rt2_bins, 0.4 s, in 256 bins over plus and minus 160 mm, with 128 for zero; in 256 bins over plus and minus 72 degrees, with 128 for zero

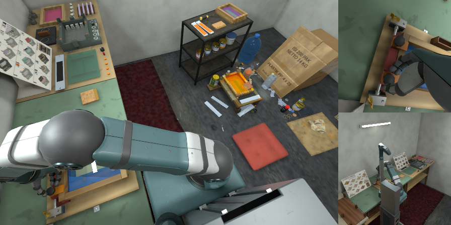R 219 572 78, -54 26 -80, 72 -35 -60, 35, tips 15 23 124, 24 72 125, 6 72 125. Base. Camera 3 149 766, 47 -18 -87, -35 -94 0

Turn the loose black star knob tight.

0 128 135 128 128 128 212 162 128 128 128 128 128 128 128 128 128 128 128 128
